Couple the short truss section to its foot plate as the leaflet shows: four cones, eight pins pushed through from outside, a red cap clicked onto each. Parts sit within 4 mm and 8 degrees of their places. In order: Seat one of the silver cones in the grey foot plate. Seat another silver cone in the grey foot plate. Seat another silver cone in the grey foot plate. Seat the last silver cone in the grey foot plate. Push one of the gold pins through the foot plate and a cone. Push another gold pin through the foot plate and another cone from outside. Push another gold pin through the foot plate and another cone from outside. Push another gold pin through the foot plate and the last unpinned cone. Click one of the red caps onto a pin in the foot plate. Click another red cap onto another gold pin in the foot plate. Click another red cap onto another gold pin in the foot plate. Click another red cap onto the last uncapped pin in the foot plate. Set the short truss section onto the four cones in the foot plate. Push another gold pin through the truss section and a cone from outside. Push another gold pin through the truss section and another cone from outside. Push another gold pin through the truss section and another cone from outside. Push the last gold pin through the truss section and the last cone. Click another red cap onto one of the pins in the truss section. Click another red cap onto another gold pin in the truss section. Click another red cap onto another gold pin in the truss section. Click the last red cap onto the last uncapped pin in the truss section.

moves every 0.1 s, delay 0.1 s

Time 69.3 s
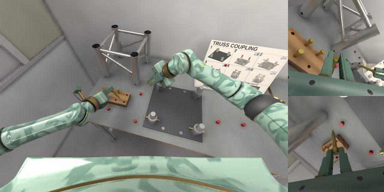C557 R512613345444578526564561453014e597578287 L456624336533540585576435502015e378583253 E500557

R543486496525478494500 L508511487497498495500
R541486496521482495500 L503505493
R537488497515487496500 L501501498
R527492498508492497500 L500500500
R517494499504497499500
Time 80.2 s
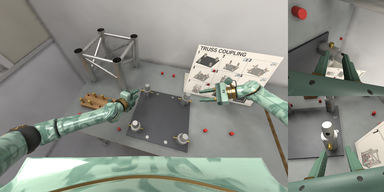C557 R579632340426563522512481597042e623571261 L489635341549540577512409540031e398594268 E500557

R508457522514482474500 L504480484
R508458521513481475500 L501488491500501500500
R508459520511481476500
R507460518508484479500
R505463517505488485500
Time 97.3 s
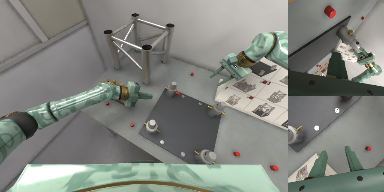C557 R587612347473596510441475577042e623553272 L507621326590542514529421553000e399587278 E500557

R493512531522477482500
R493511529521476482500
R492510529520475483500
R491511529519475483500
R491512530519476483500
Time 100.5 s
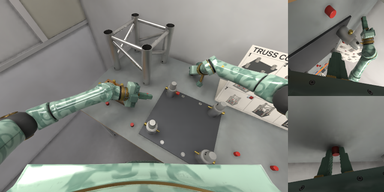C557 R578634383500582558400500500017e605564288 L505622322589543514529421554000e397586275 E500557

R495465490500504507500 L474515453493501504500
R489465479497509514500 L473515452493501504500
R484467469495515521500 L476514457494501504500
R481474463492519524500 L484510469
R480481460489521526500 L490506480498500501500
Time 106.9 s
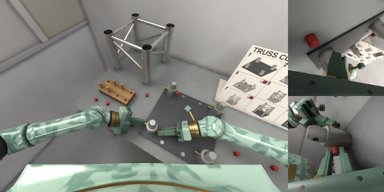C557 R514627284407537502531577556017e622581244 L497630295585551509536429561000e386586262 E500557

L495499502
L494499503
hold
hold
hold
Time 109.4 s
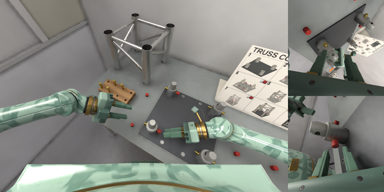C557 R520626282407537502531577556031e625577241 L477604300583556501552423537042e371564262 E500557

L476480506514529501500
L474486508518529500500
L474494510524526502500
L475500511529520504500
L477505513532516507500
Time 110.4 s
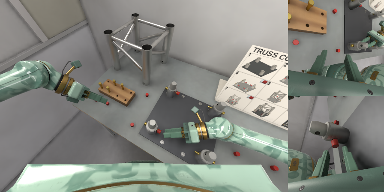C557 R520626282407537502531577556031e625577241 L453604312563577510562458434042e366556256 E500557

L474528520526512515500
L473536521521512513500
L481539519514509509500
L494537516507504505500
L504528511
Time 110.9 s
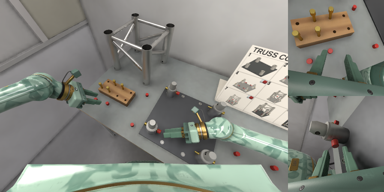C557 R520626282407537502531577556031e625577241 L441621322550582529550500413042e367562254 E500557

L509517506
L508509502
L505503500
hold
hold
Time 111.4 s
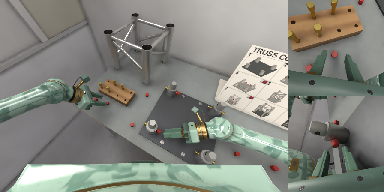C557 R520626282407537502531577556031e625577241 L444627324550582529550500414042e370566257 E500557

hold
L501509501
L503517503
L504520504499500500500
L504520503
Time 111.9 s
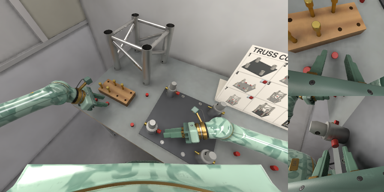C557 R520626282407537502531577556031e625577241 L445633325550582528550500413042e372569258 E500557

L504515502
L503509501
L501504500
hold
L500500500
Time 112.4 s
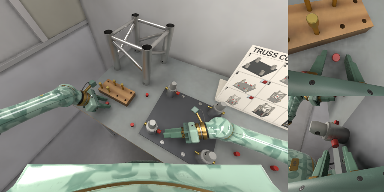C557 R520626282407537502531577556031e625577241 L447638326550582528550500414042e374572259 E500557

L500500500500500500460
L500499500500500500460
L500499500500500500476
hold
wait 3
R505496501501499499469 L500492499
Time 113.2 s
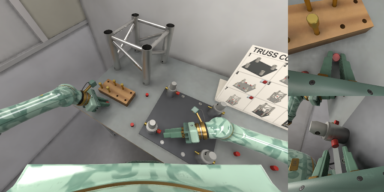C557 R520626282407537502531577556031e625577241 L447638326550582528550500414017e374572259 E500557

R511493502504498497500 L501483499
R518490506509495494500 L505475499499499499500
R523488510513492490500 L511471498497498498500e497488506
R523489511514491489500 L525471495493494494500
R520491510513491491500 L540473492489490490500
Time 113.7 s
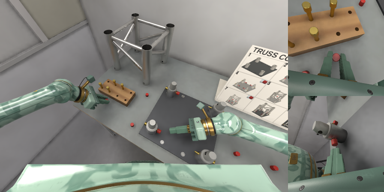C557 R529622286412547500534564569000e630567243 L450627326551582528553496415017e373568261 E500557

R514492507508493494500 L553479490483487486500
R509494506504496497500 L559484489479484483500
L561490487475482483500
R501499501 L558493487475482484500
L557498486475482486500
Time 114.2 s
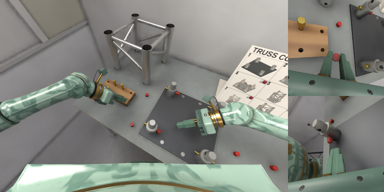C557 R534619289415553498532553578000e631564244 L479619320565574516567454442017e385578272 E500557

L554503486477484488500
L546506488483488491500
L538509491488492494500
L526509494494496497500
L516507497498498498500
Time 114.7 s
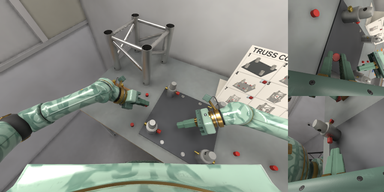C557 R534619289415553498532553578000e631564244 L504622314574567509567429477017e400588276 E500557

hold
L501501499500500500500
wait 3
L500499500
hold
R499499500 L499499501
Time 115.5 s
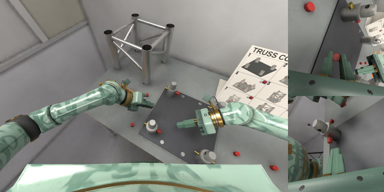C557 R534619289415553498532554578000e631564244 L506623314574566509567429478017e402589276 E500557

hold
hold
hold
R500498499 L500497499
R500491499e500493498 L500491499e500490501
R500482500e499487495 L500482500e500479500
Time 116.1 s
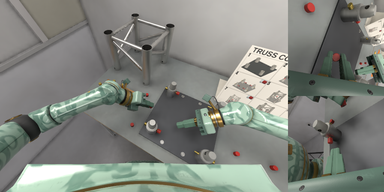C557 R534619289415553498532554578000e631563244 L506622314574566509567429478017e401588277 E500557

R500476499501500500500e498482494 L500475500e500472500
R500473499e499480494 L500471499e500471501
R500475500e499481496 L500475499e500473500
R500478500e498483496 L500479500e500475499
R500479500e498483496 L500480500e501476498
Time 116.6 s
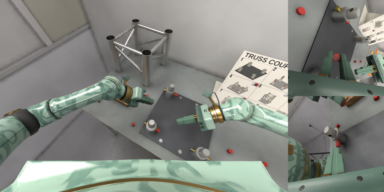C557 R534617293415553499532553579000e630564245 L506621318574566509567429478017e401585281 E500557

R500481499e497484497 L500481499e501476498
R500487499e496487497 L500487499e502479497
R500495500499500500500e497495498 Le501488498
hold
hold
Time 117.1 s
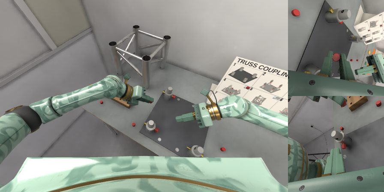C557 R534620296415553498532554578000e629569247 L506623321574566509567429478017e402585283 E500557

hold
hold
B499499499
B493497489
B482493471
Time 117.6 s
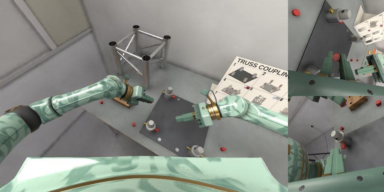C557 R534619296415553498532554578000e629568245 L506623321574566509566429478017e403585282 E500557

R501499497 B471489454
B464486443
B462485439
B464486443
B471489453
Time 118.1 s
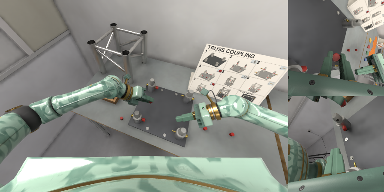C557 R534619296415553498532554578000e629568243 L506623321574567510567429478017e403585283 E500557

B481492468
hold
hold
hold
hold
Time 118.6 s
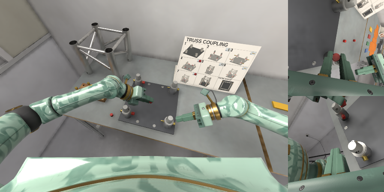C557 R534619295415553498532554578000e629568246 L506623321574566509566429478017e402585282 E500557

hold
hold
hold
hold
hold
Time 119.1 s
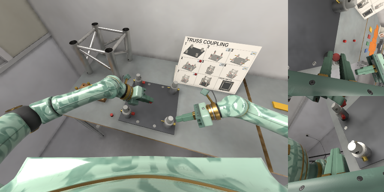C557 R534619296415553498532554578000e629568247 L506623321574566509567429478017e402585282 E500557

R508500499500499500500 L504499496497497499500
R515502498500498498500 L508500493493493496500
R521511498500495495500 L511503489487487493500
R523523499501492493500 L512507486482482490500
R521538499501490494500 L511511486478480487500
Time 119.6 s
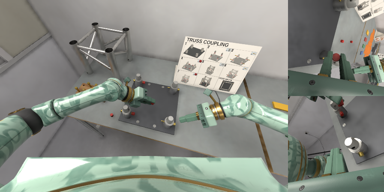C557 R541623295418557494530552580000e630566247 L510624318577563511563422497017e403590278 E500557

R516549499500489496500 L509513487476480487500
R511548501500492498500 L507516488475481487500
R507541503 L506519489474483488500
R504529503500499499500 L505525488474485489500
R502518503 L504530488476486489500
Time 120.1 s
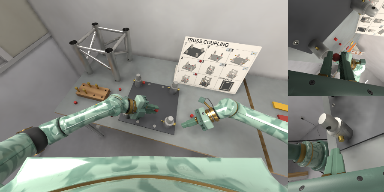C557 R547645296422560484522551584000e623577251 L514633311586550514537423552017e406600266 E500557

R501508502 L503533489482489492500
R500503501501500499500 L502532492488493495500
R500500500 L501525495494497498500
L500517497498498499500
L499508498
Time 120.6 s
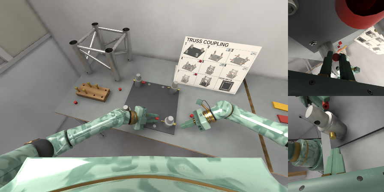C557 R548649297422561484522550584000e622578251 L516648306589544515520436574017e410604259 E500557

L500502499
hold
hold
R496500501 L503500499500500501500
R491500503 L506501498
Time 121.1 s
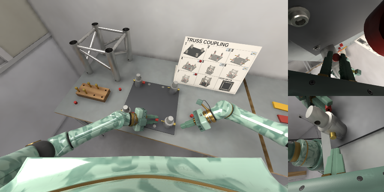C557 R547649297423561484522550584000e622579251 L516650306588544515520436574017e410605259 E500557

R490499503 L508501497500500501500
R490499502 L508500497
R491500502 L507500497
R492500502 L506500498
R493500502 L506500498
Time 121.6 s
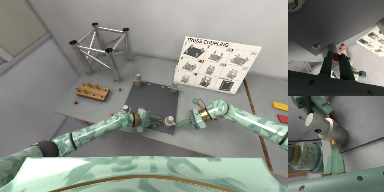C557 R542649298423561484522550584000e620581253 L520650305588545515520436574017e413606259 E500557

R494500501 L506499498
R496500500
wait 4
L499500500
hold
hold
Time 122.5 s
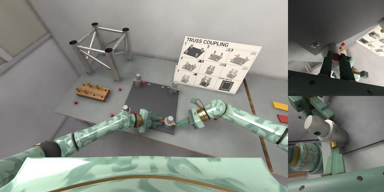C557 R541649298423562484522550584000e619581254 L521650304588545515520436574017e414606259 E500557

R494500500 L501500499
R493500501 L504501499
R492500501 L506501499
R490500501 L507501498
L509502498
L510502497
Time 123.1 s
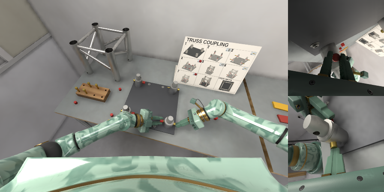C557 R541650298424562484523549584000e619581254 L522650305588545516520436574017e415607259 E500557

R490499501500500502500 L510502497
hold
R493498502 L506501498
R496497501 L502501498
R499497500 L499500498
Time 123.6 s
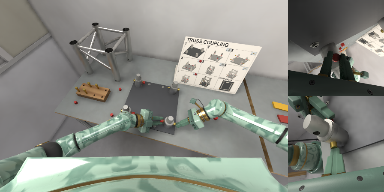C557 R541649298423562483522550584000e619581254 L522650304588545516520436574017e415607259 E500557

R502498499 L497500499
R505499498
R507499498 L497499500
hold
hold
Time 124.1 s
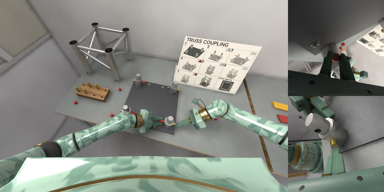C557 R544649298423561484522550584000e620580253 L522650304588545515520436574017e415607259 E500557

hold
L497500500500501500514
hold
L497499500500500500500
hold
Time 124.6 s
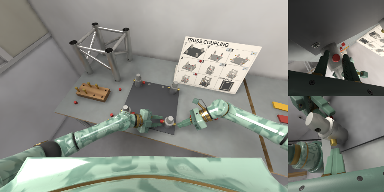C557 R544649298423561484522550584000e620580253 L522650304588545515520436574031e415606259 E500557

R504500499 L496499500
R510500497 L489497500
R515498498501500500500 L483493502500500500511
R516494502502499500500 L480488504
R512489512506497499500 L483481509502500502500
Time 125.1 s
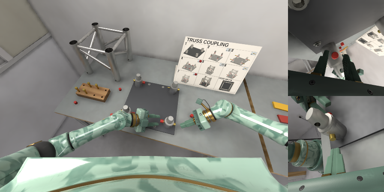C557 R549648298423561484522549585000e622578251 L515647305588545515520436574042e408604259 E500557

R505485526511495498500 L488473514504499506500
R498487536516494498500 L491466520508498511500
R494494541520494498500 L490462525513496516500
R492503539519495498500 L486465529517494521500
R491511534514497498500 L481472529520493524500
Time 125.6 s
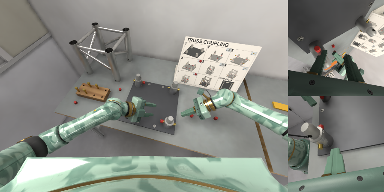C557 R548644316426567495514522597000e619579258 L509630316574560530533429563042e406601263 E500557

R493515525509498498500 L475482529519493527500
R495513516 L471491528516494530500
R497508508 L468498527512495533500
R499503503501501500500 L466504526507497535500
L465509526502498535500
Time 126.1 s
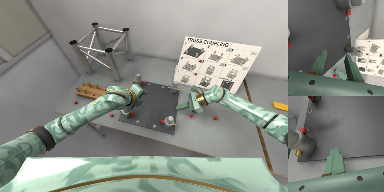C557 R546649324427568500512513598000e614583263 L491626333526580553568446549042e412599273 E500557

L464512529499499536500
L462516534498500535500
L461520539497501532500
L460525541496500527500e511484522
L461529538497500520500e505485518
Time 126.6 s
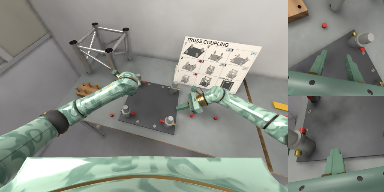C557 R546649324427568500513513598000e614583263 L470635353479584550586492551042e421592285 E500557

L464530532499500513500e500489512
L470528523499501507500
L478523514
L484518508
L490512504
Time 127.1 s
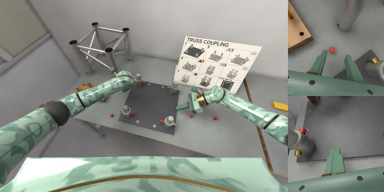C557 R546649324427568500513513598000e614583263 L458647362471582550586500550042e420589289 E500557

hold
L499502500500500500500
hold
L500500499
hold
L500501500
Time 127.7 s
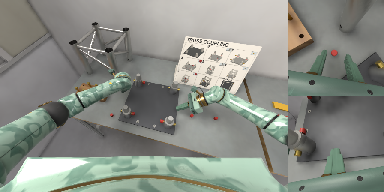C557 R546649324427568500513513598000e614583263 L457648363471582550587500550042e420589288 E500557

L498507502
L495514505
L494518506
L495518505
L497514504
